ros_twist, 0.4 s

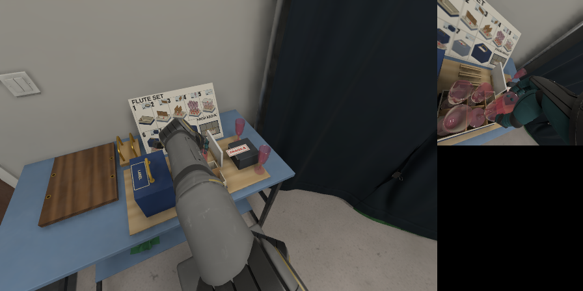R 399 14 1062, 0 -1 -100, 70 -71 1, 40, tips 13 13 105, 18 65 105, 4 66 106. Base. Camera 12 125 1512, 64 -30 -71, -42 -91 0

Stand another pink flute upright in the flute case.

twist: {linear: {x: -0.001, y: 0.001, z: -0.016}, angular: {x: -0.08, y: 0.01, z: 0.00}}
gripper: {position: 0.025}
thumb: {thumb_x: 0.000, thumb_y: 0.000, thumb_z: 0.000}
index: {index_x: 0.000, index_y: 0.000, index_z: 0.000}
middle: {middle_x: 0.000, middle_y: 0.000, middle_z: 0.000}
cmd_vel: {linear: {x: 0.000, y: 0.000}, angular: {z: 0.000}}
